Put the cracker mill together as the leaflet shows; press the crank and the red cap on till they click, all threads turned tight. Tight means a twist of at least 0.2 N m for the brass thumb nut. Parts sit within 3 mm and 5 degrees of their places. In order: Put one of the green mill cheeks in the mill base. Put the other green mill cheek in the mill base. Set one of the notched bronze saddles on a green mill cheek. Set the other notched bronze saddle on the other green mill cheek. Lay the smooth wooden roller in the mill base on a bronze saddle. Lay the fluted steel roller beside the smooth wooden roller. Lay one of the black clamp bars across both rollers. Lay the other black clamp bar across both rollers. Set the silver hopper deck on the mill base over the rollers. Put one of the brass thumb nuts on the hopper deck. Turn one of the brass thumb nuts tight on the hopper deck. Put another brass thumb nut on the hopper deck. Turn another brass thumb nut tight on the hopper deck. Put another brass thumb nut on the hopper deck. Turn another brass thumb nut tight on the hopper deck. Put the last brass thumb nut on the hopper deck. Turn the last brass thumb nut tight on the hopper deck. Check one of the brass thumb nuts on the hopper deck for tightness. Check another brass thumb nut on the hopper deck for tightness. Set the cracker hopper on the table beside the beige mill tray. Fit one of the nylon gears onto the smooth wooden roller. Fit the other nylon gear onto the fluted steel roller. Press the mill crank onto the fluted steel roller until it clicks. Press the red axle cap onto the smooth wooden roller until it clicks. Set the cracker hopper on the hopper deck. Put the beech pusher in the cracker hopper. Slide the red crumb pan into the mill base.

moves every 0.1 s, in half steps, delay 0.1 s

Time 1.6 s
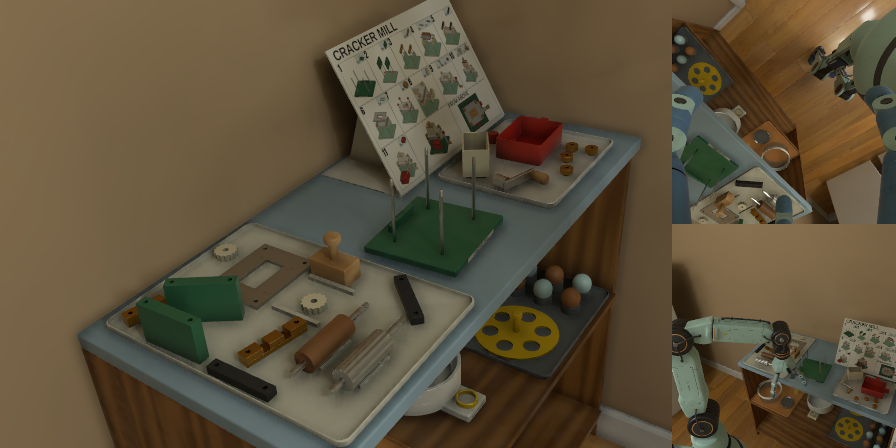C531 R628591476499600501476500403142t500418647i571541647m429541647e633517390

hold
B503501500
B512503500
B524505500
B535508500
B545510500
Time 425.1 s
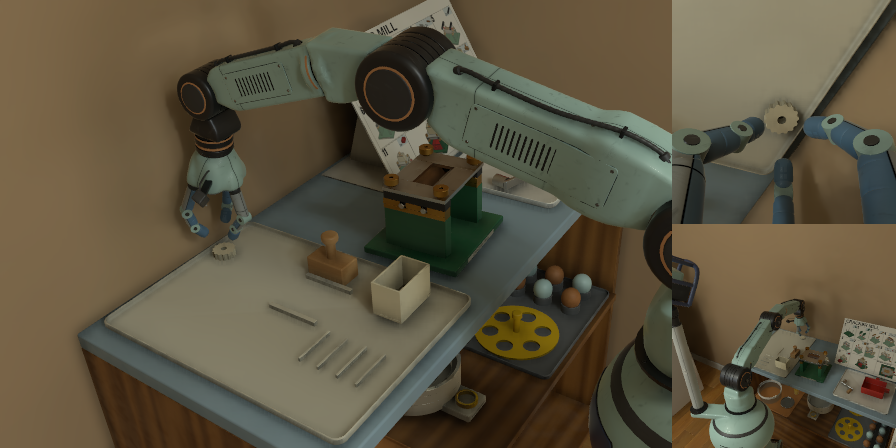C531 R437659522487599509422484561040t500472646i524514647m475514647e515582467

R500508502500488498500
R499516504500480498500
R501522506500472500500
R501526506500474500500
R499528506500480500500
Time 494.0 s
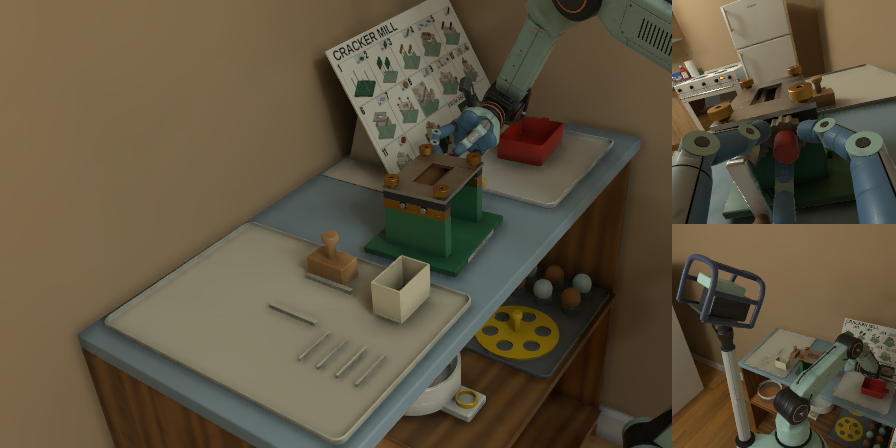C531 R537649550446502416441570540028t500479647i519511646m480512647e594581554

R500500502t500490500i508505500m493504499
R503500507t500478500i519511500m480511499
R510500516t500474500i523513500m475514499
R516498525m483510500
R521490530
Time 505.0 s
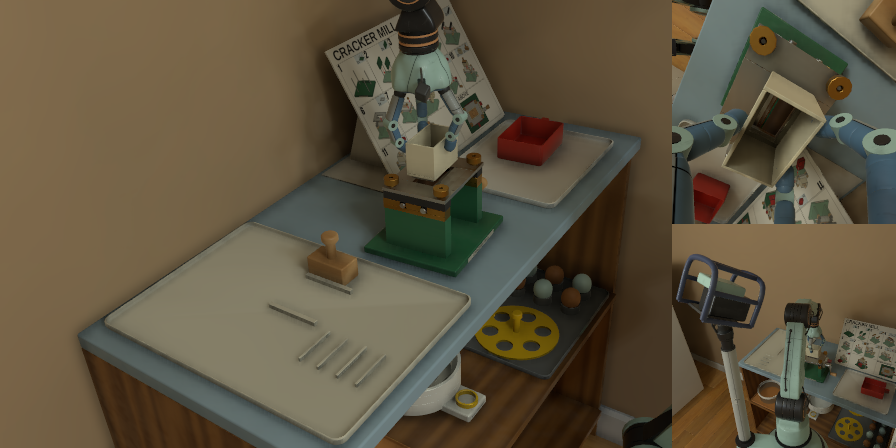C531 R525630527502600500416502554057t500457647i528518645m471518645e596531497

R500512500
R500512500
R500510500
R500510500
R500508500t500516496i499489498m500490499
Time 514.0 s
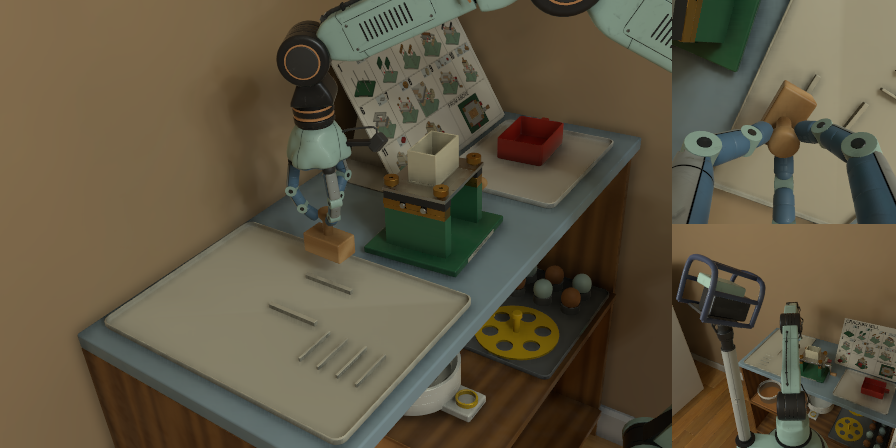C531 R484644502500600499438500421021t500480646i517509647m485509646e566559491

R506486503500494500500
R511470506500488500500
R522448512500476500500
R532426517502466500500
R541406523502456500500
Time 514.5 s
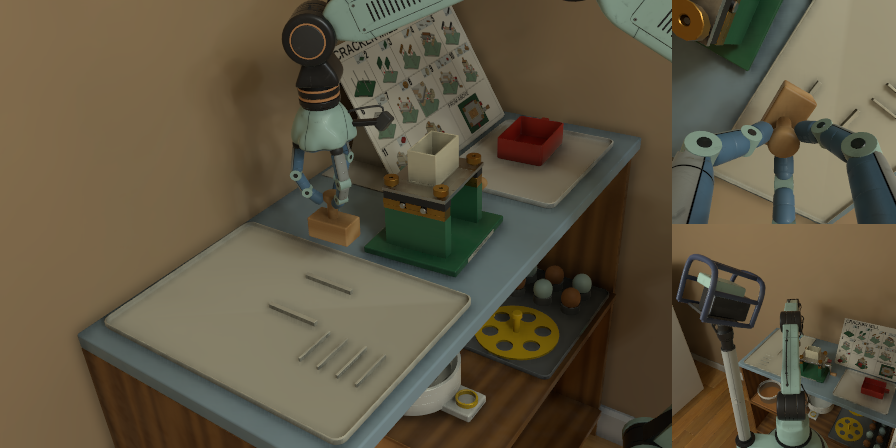C531 R488633504500600500453500412021t500480646i517509647m485509646e572551492

R548396526500446500500
R556398530500438498500
R559408532500434498500
R561424535500430498500
R567444536500428498500
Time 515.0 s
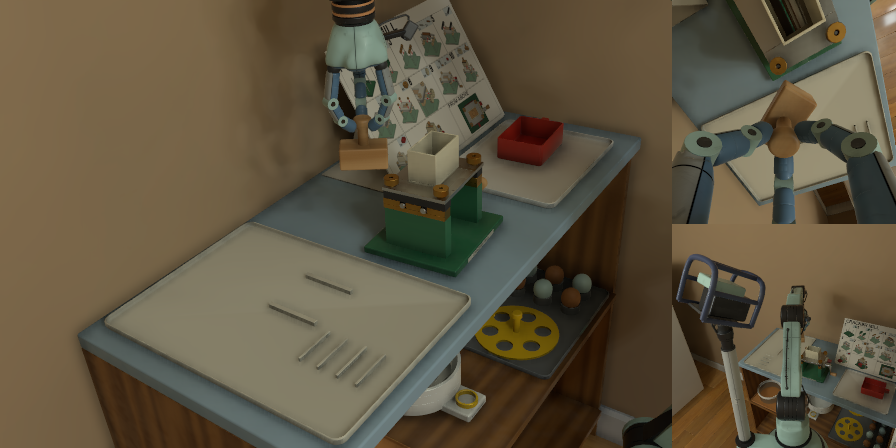C531 R504608513499600501510501401021t500480646i517509647m485509646e588536493

R571464538502424498500
R569480538502422498500
R565494535503424496500
R559504532501432496500
R546510526500448498500
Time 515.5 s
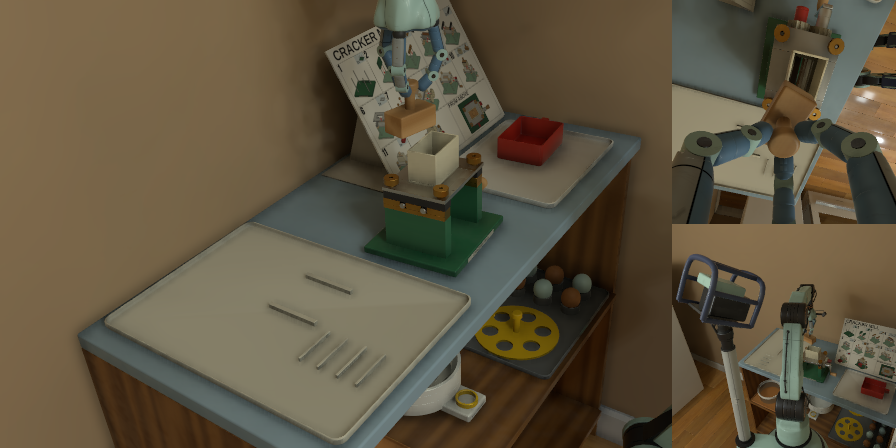C531 R522604522499600502572502431021t500480646i517509647m485509646e602527493

R535512520500460498500
R521514510502478498500
R510512504502490500500
hold
R500502500i481487488
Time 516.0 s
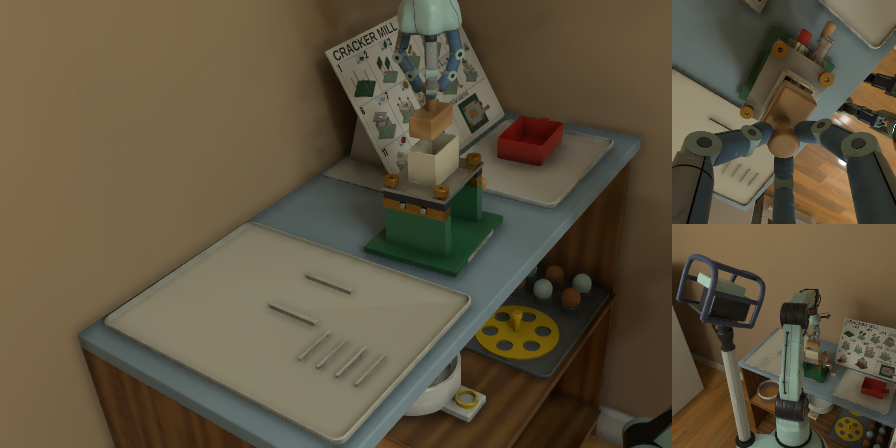C531 R527607525499600503585502447021t500480646i517509647m485509646e606525493

hold
hold
hold
R500504500
R500506500498500498500
R500508498
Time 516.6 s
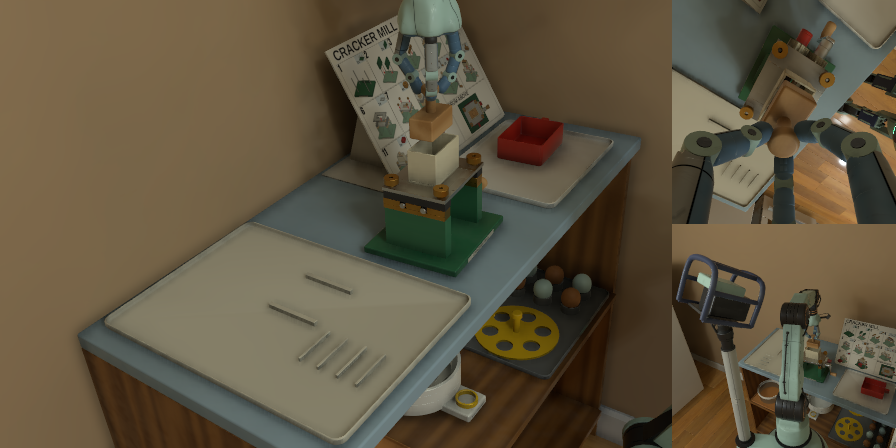C531 R527608525500600502584501446021t500480646i517509647m485509646e606526493

R500510498
R502510498
R502508500
R500506500500500498500
R500508498
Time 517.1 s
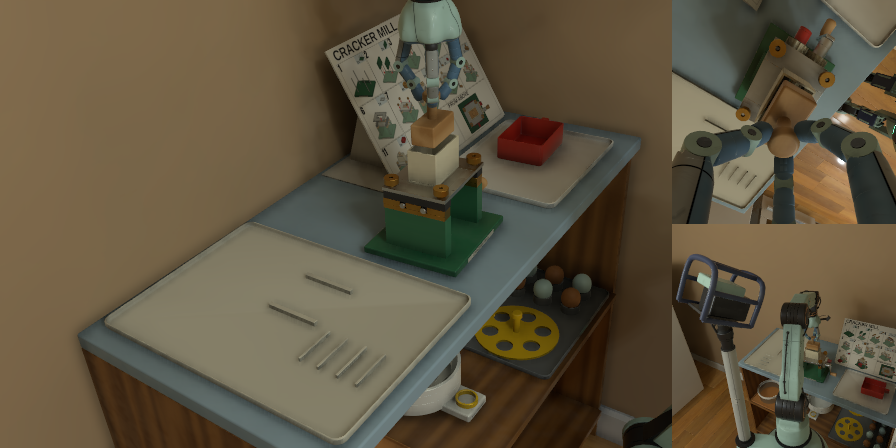C531 R528610525501600502584500446021t500480646i517509647m485509646e605526493

R500510498
R502510500
R500510502
R500510500
Ri481488489m517491491
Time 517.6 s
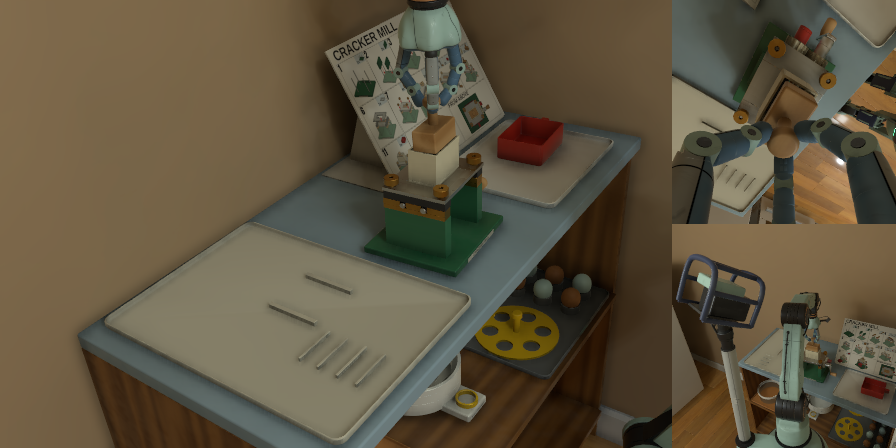C531 R528613525501600502584500446021t500480646i517509646m485508646e604526493

hold
R500500500
hold
hold
R500506500
R500514500
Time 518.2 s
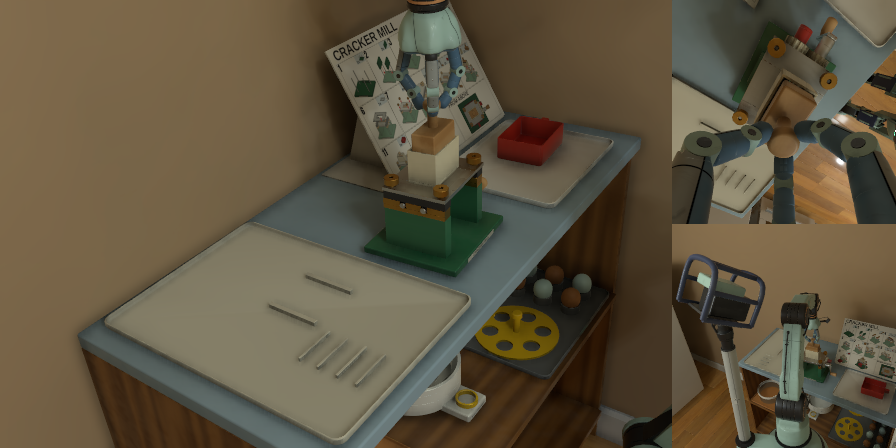C531 R528614525501600502584500446021t500480646i517509647m485509646e604526494

R500524500
R500532500
R500536500
R502534500
R502528500
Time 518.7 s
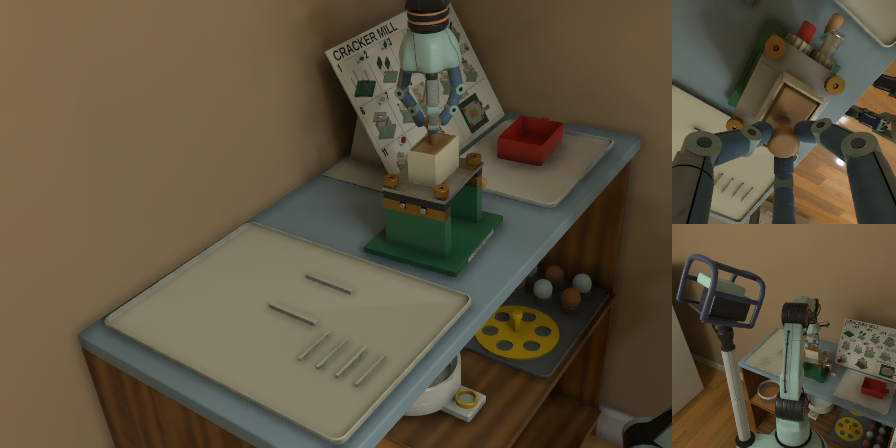C531 R528622525501600502584500446021t500480646i517509647m485509646e601528494

R500520500
R500510500
R500504500
R500504500
hold
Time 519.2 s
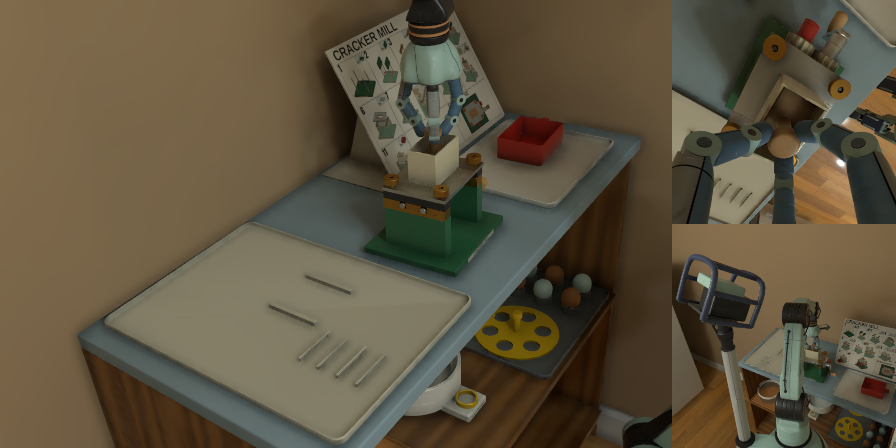C531 R528625525501600502584500446021t500481646i517509647m485509646e601528495

hold
R498502502
R498500502
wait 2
Rt500508497i490493495m509495496
Rt500499500i499500500m501500500
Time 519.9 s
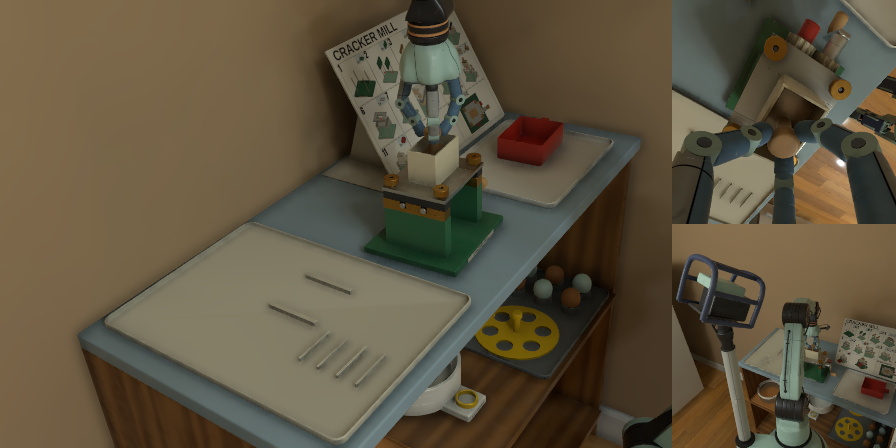C531 R528625525501600502584500446022t500480646i517509647m485509646e600528495

Rt500498500i502501500m498501500
Rt500496500i503502500m497502500
Rt500496500i503501500m497502500
Rt500498500i502501500
Ri502501500m497501500
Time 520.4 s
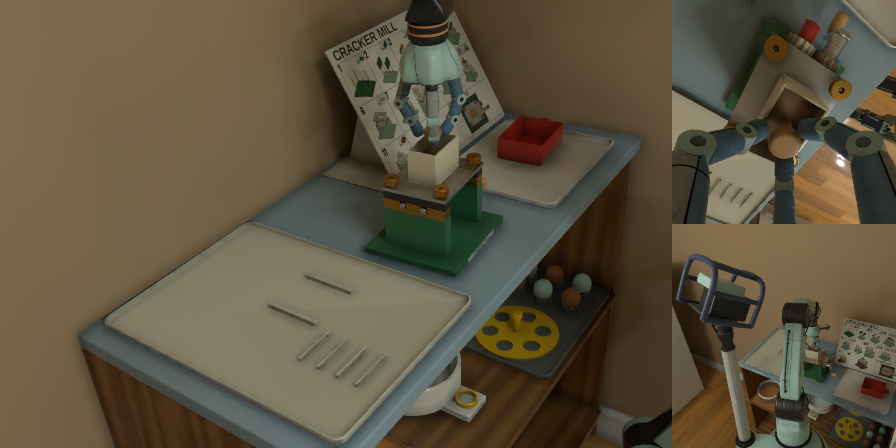C531 R528625525501600502584500446031t500476646i521511647m480512647e600528495

hold
Rm498501500
Rt500499500
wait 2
R500494500t500496500i503503499m496502499
R500486500t500496500m496502499
R502478502i503502500m497502500
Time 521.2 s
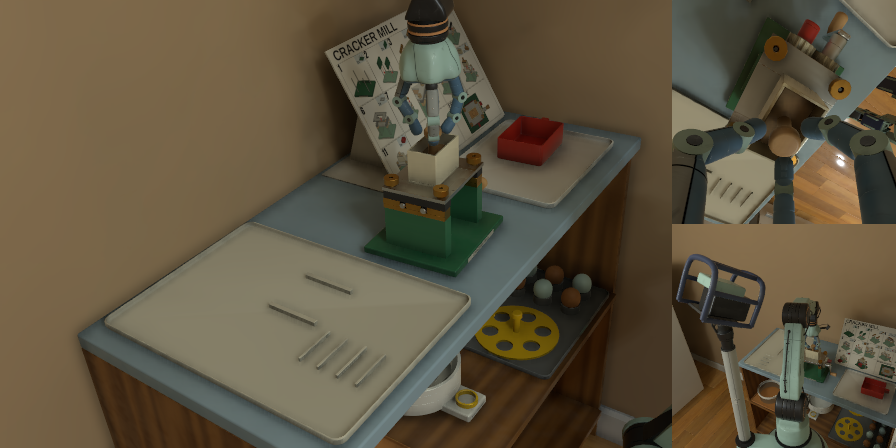C531 R528624525501600502584500446039t500472646i524514646m476514646e601528495

R505472507498504500500
R515474519498510500500
R525482535500518502500
R539500557500530502500
R553516574498538502500
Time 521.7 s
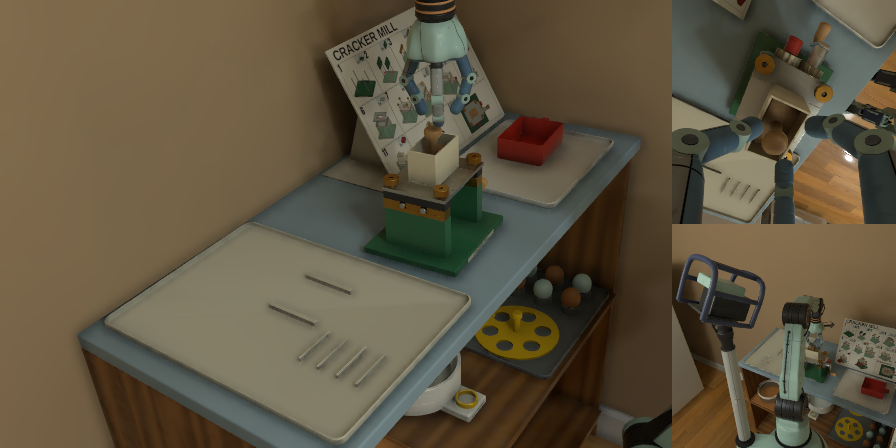C531 R533619533500600501576500435042t500471646i525514647m475515646e605526496

R561528585498542502500
R562534588498544502500
R566536592498546500500
R568536592498548500500
R566536592498546500500
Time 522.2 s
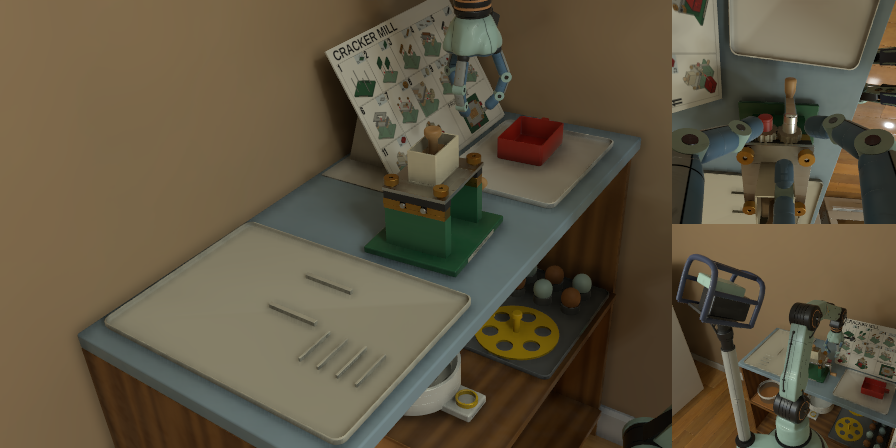C531 R549627555499600498546499411042t500471646i525514647m475515646e607527503

R566536590498546500500
R566536592498548500500
R566536592498548500500
R566536592498546500500
R566536590498546500500
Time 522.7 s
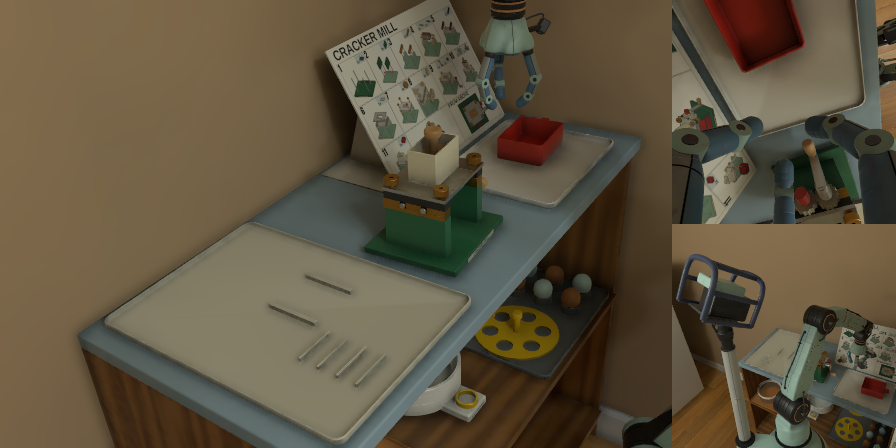C531 R569638582496600495498495400042t500471646i525514647m475515646e609533520

R568538592498546498500
R564536590498546498500
R562536588498544498500
R559536581498542498500
R548534567498534500500
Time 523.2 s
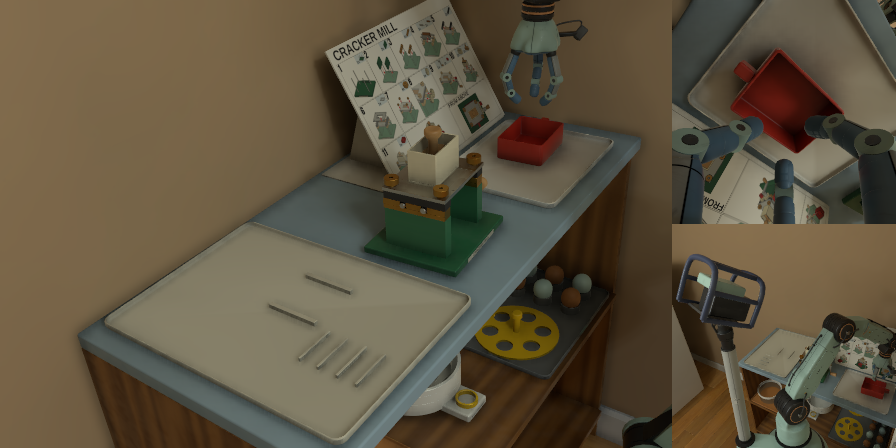C531 R585647605495600493460492409042t500471646i525514647m475515646e612542536

R536530551498526500500
R521522530500516498500
R510514514502508498500
hold
R500502500500500500500
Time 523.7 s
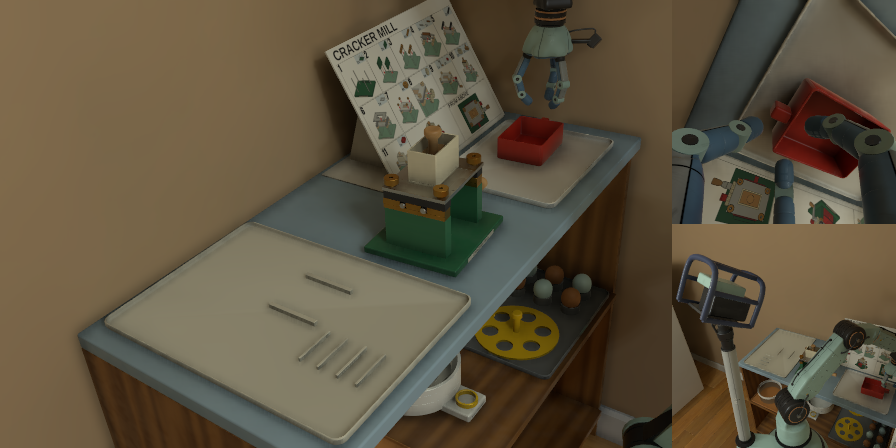C531 R592653615495600493444491418042t500471646i525514647m475515646e615550546

hold
hold
R500504498
R499512496
R499520494
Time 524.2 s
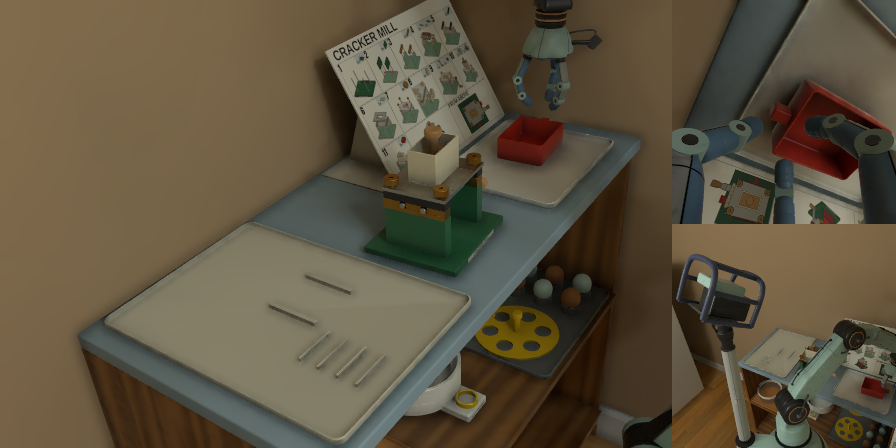C531 R592654614495600493444491418042t500471646i525514647m475515646e614550546

R499524494
R499528494
R499528496
R499526496
R498520498
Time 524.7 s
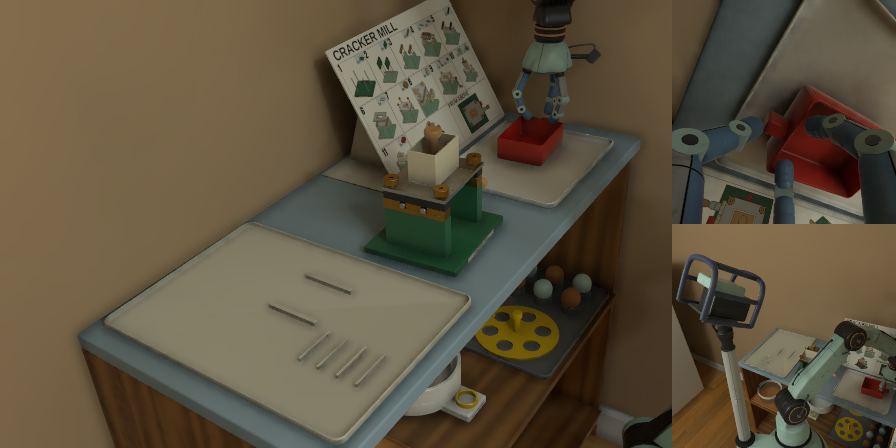C531 R592662613495600493444491418042t500471646i525514647m475515646e613552547

R498514500
R500510500
hold
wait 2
Rt500505500i495497500m504498500
hold
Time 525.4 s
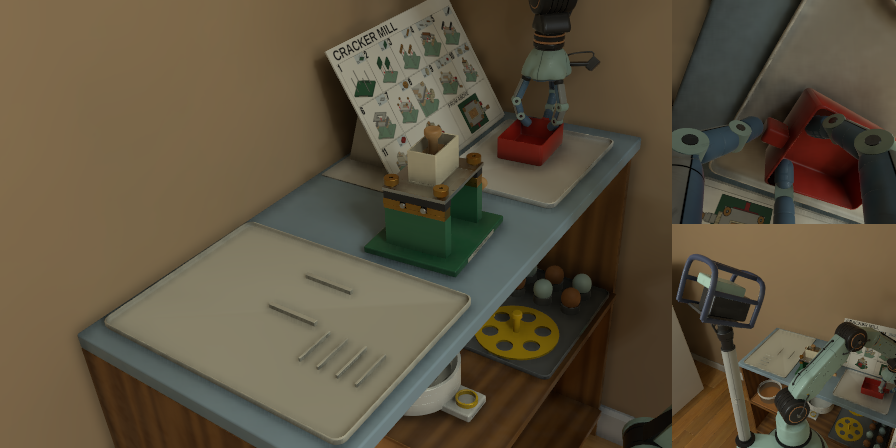C531 R592664613495600493444491418042t500471646i525514647m475515647e613553548

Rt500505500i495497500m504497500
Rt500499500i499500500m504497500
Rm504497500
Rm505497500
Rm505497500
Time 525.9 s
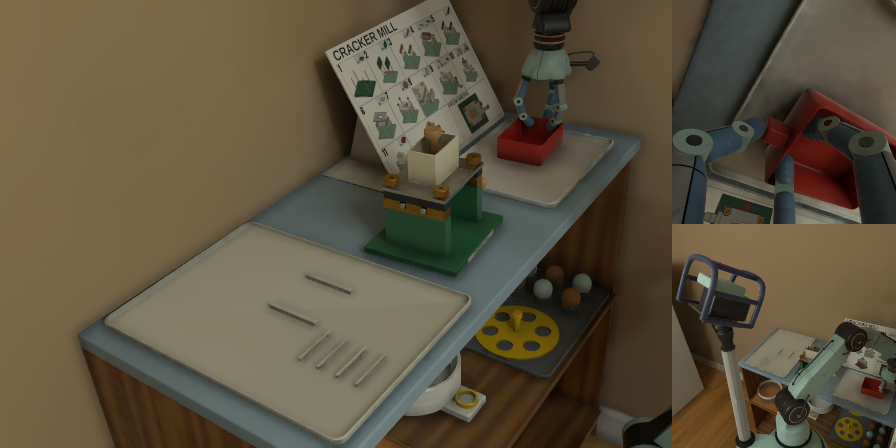C531 R592664613495600493444491418034t500472647i522513647m480512647e613553548

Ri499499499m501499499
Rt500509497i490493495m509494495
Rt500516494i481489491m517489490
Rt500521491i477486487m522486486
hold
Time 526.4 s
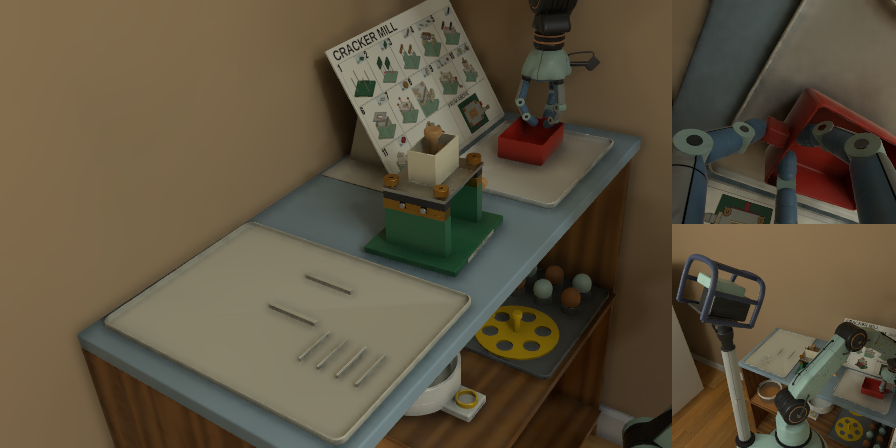C531 R592664613495600493444491418021t500474646i512510644m489510644e613553548

Rt500522490i489488492m512487491
Ri494488495m507487494
Rt500521491
hold
Ri494487493m506485493
R500498500
R500494500i495486493m505484493
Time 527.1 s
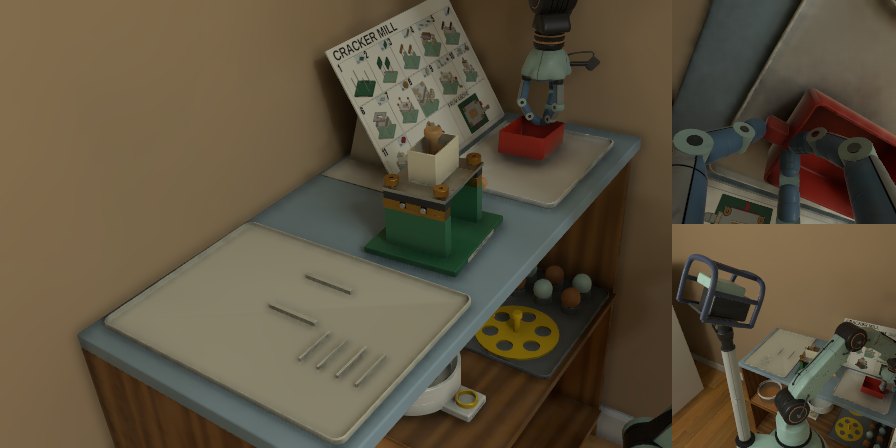C531 R592664613495600493444491418016t500474647i507509642m495509642e613553548

R500486500
R500474500
R500466500t500522490i496486494m504484494
R500460500
R500464500
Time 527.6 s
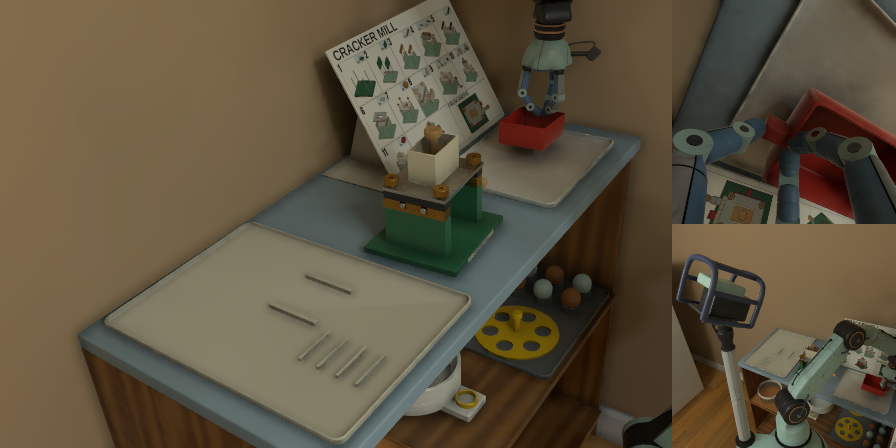C531 R592656613495600493444491418016t500473647i507508642m495509642e614550545

R500472500i497485494m503484494
R500484500
Rt500523489i498485495m502484494
hold
Ri499485495m501484495
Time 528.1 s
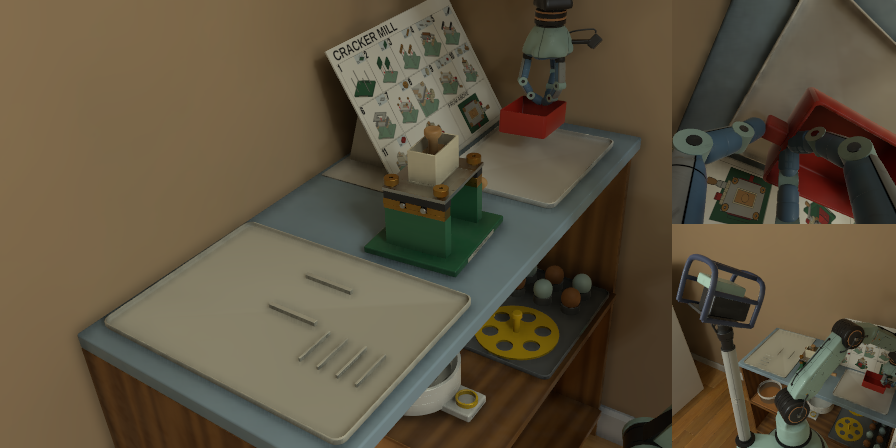C531 R592652613495600493444491418016t500473647i507508642m494508642e614548544

hold
R500492500m500483495
R500478500
R500458500t500524489i500485496m499483496
R500434500
R499418496500502498500
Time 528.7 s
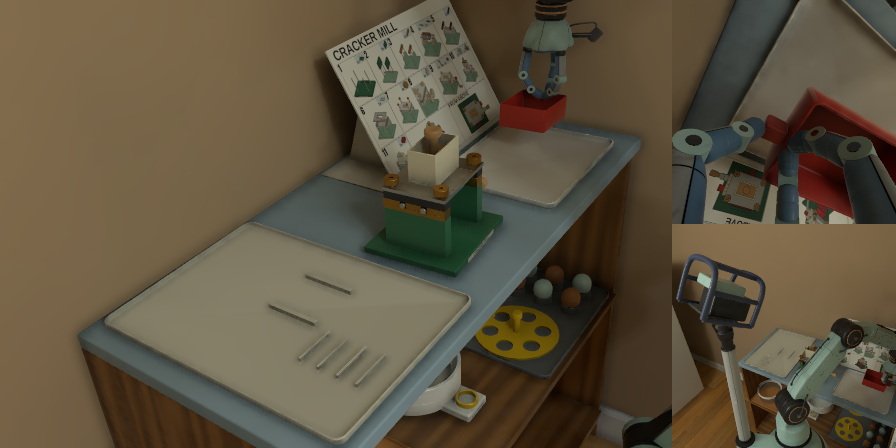C531 R592646613495600493444491418016t500473647i507508642m494508643e615545541

R497410483498506498500
R492422462498514498500
R488440441498522498500
R485464418499532496500
R483482398499540496500
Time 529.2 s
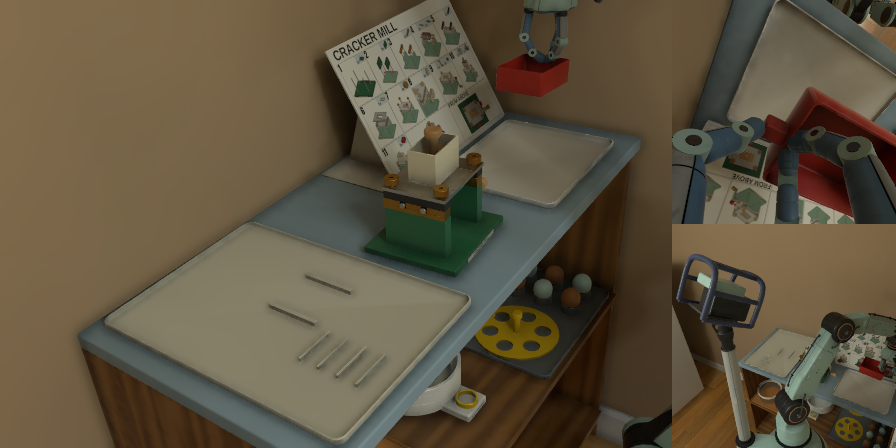C531 R590627605496600493436492424016t500473647i507508642m494508643e617536531

R480494389499542496500
R479498385499544494500
R479498383499546494500
R477498381499546494500
R479498383499544496500
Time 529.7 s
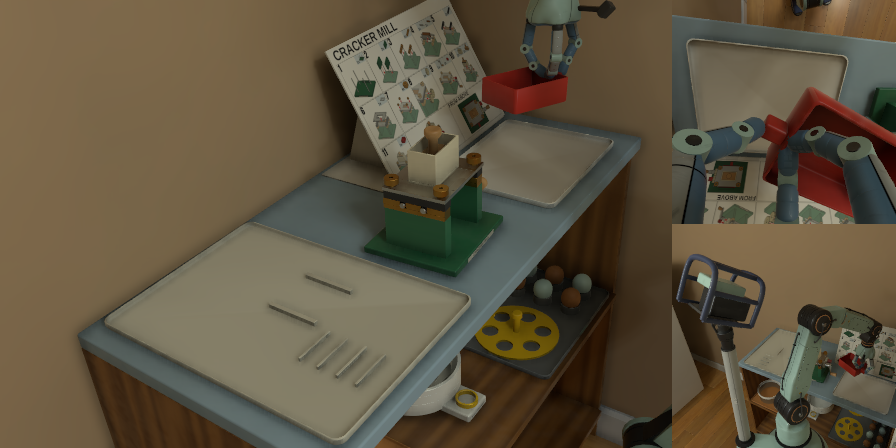C531 R584625571498600496408497460016t500473647i507508642m494508643e620523503

R479500383499544496500
R479500383499546496500
R477498383501546496500t500525488i501485496m499484496
R477498383501546496500
R477500381499546496500
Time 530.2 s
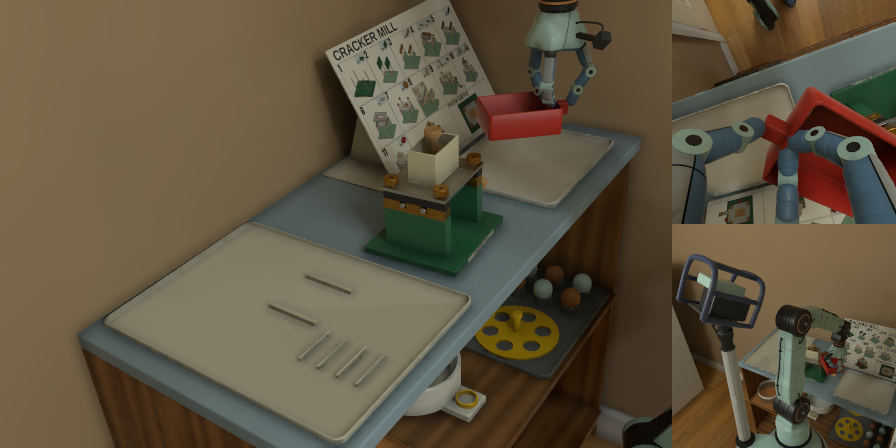C531 R579625539501600497400501502016t500473647i507508642m494508643e629518485

R477500381500546498500
R477500381500546498500
R480506391500542498500
R482520402500538498500
R485542422498530498500
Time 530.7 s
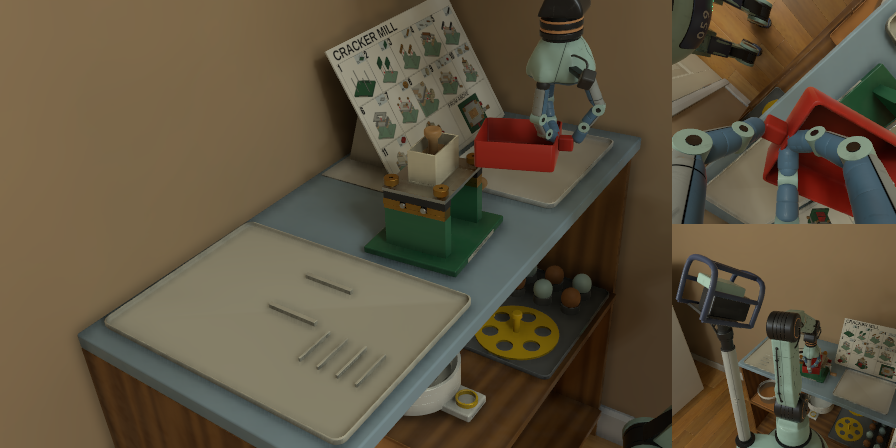C531 R574626510503600498408503540016t500473647i507508642m494508643e637517480

R489566447498522498500
R489584470498512500500
R492596488
R492588501
R489572506
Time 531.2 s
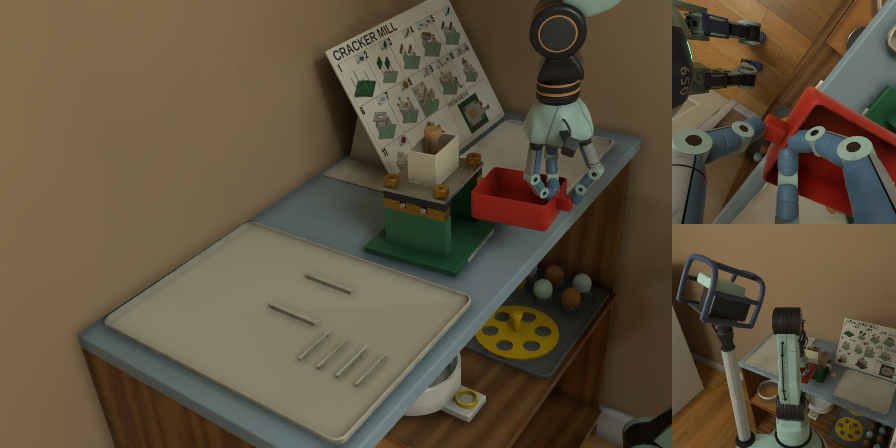C531 R571647498505600498417505555016t500473647i507508642m494508643e620520486

R487546508500500502500
R488524508
R493510507
hold
hold
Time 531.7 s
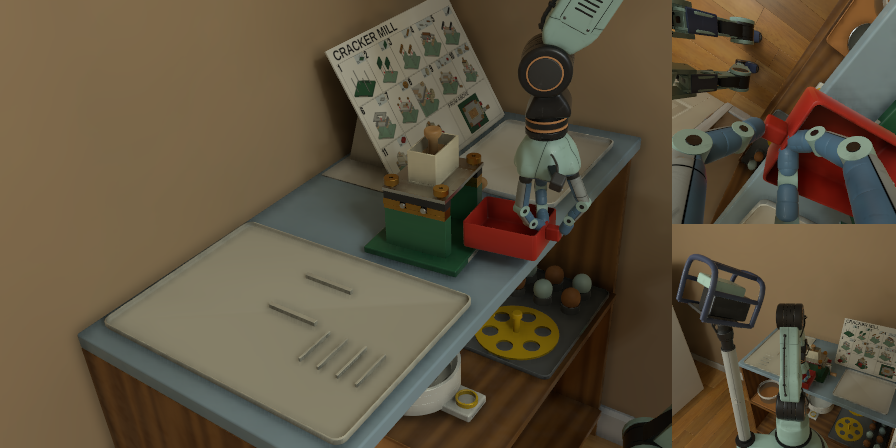C531 R568656499504600497417505556016t500473647i507508642m494508643e612522488

hold
R498502502
R493506503502500502500
R489512506502502502500
R488514508502502502500
R486514512
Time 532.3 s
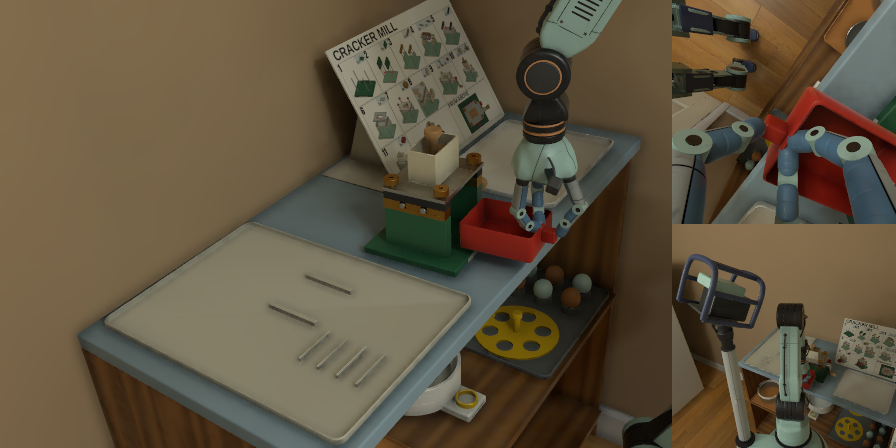C531 R566658501503600498417504556016t500473647i507508642m494508643e609523489

R482510513502500502500
R477506514
R473502516
R466500521
R461502526
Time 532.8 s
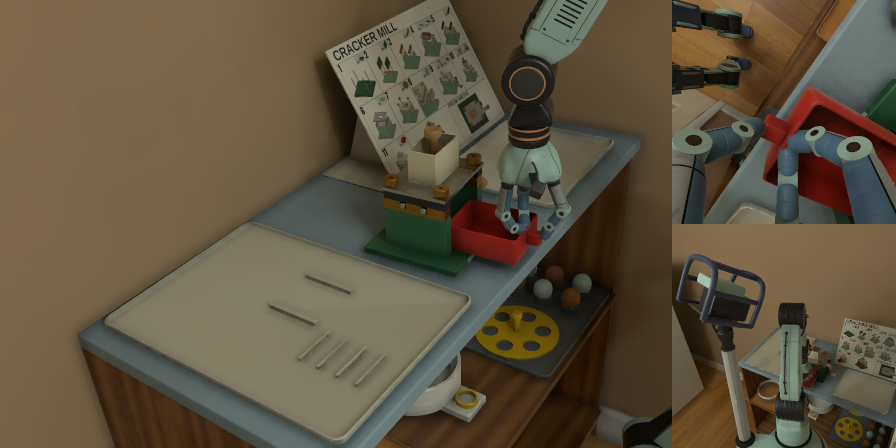C531 R560660505502600499417502556016t500473647i508508642m494508643e604526491

R461502528
R461502528
R466502521
R473504516
R484504510
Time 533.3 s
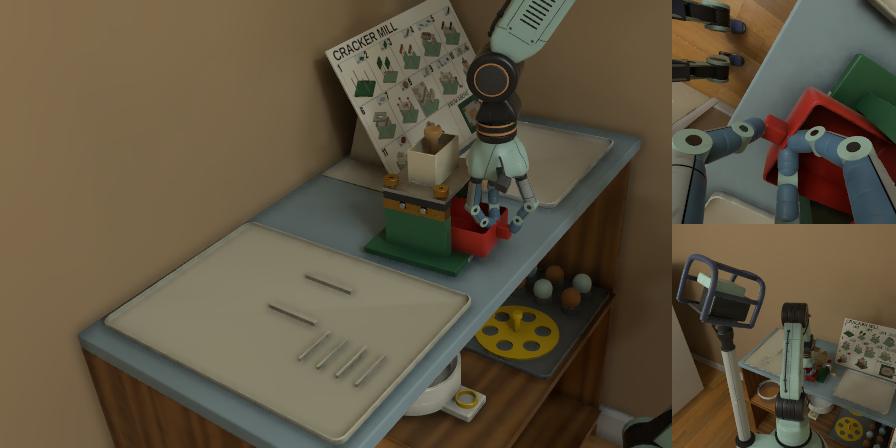C531 R550660511502600499417503556016t500473647i508508642m494508643e597530495

R493502507
hold
R500502500
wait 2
R498502498t500513495i499495498m501494498
Rt500499500i499500500m501500500
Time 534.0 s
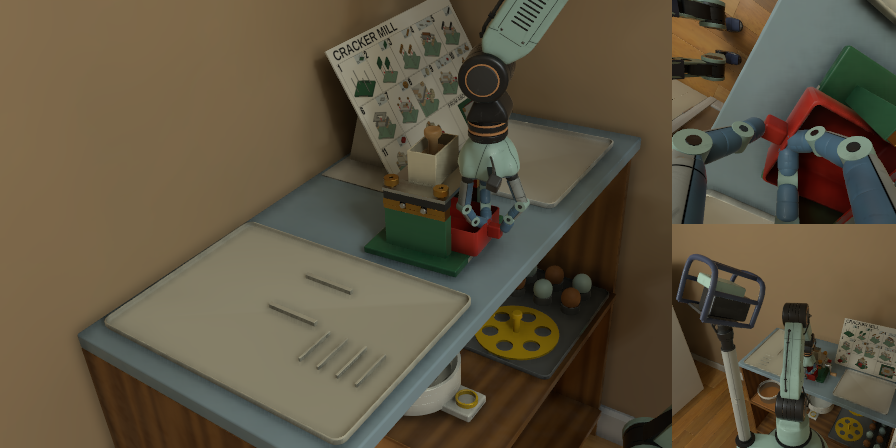C531 R548661513502600499417502556016t500473647i507508642m494508643e597530495

R498500498t500498500i502501500m498501500
Rt500496500i504502500m496502500
Rt500496500i511505502m487505502
Rt500496500i515505503m484506503
Rt500501500i512504503m487504503
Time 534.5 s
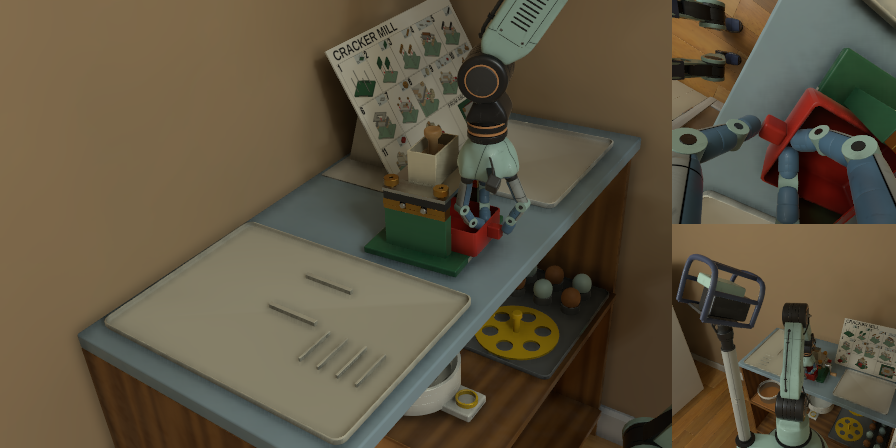C531 R548661512502600499417502556030t500467647i514512644m486512644e597530495

Rt500505500i507502502
hold
R500496500503500507500i502500501m498500501
R502492500508500513500
R504486499515500521500
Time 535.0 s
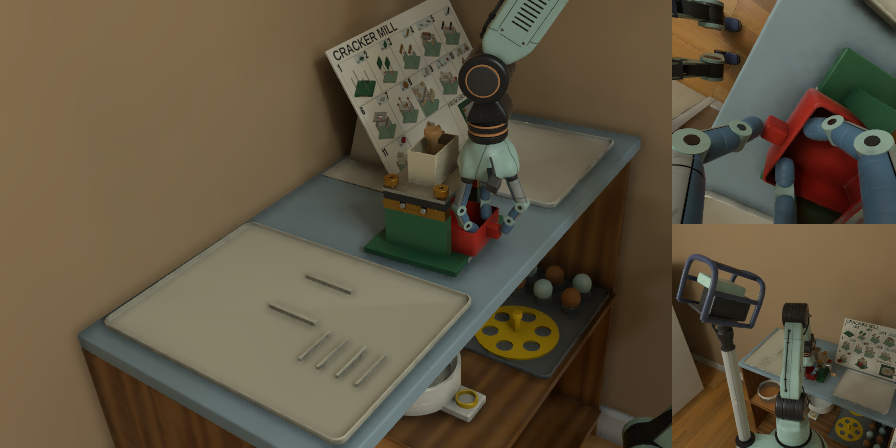C531 R548660512499600501417498556040t500471647i524514646m476514647e599529494

R505482497518500525500
R507482495518498527500
R509484493516498525500
R521488485511498518500
R530496479505498509500
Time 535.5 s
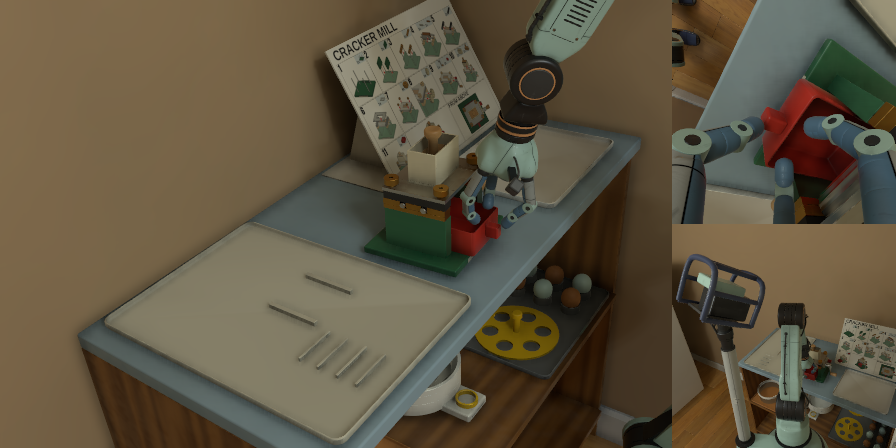C531 R549656511476596516420472553040t500472647i524514647m476514647e610523489

R530508481501500504500
R523522484
R512532492
R502538498
R493530505
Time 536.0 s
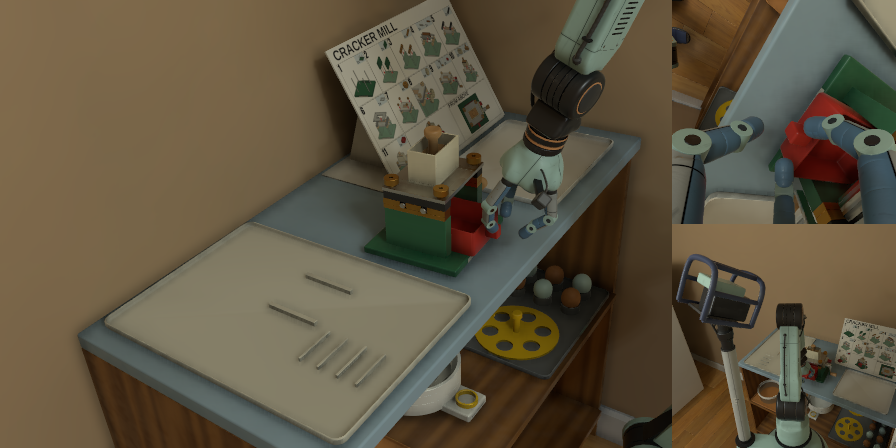C531 R555660507473595517421469553040t500472647i524514647m476514647e610523488

R486516510
R482508513
R477502516
R475498516
R482500511
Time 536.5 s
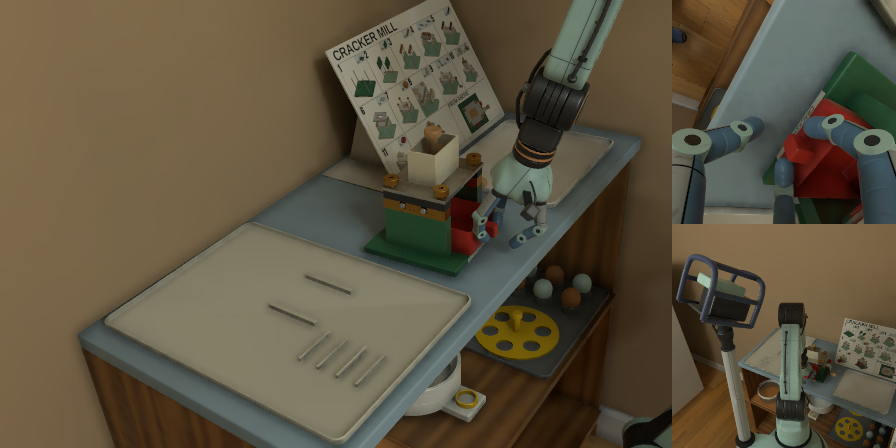C531 R550664511473595517421469553040t500472647i525514647m476514647e602527491

R489500506
R495498503
hold
hold
hold
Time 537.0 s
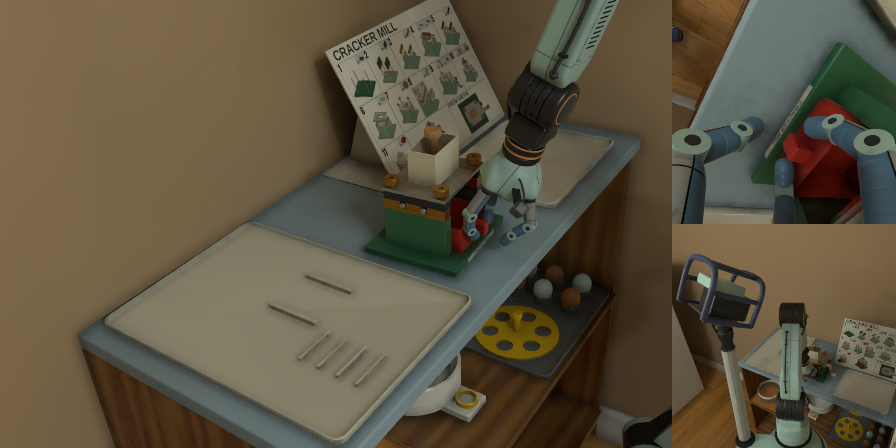C531 R548664512474595517421469553040t500472647i525514647m476514647e601527491

R498500502
R493500505
R491500507
R489500506
R491500507
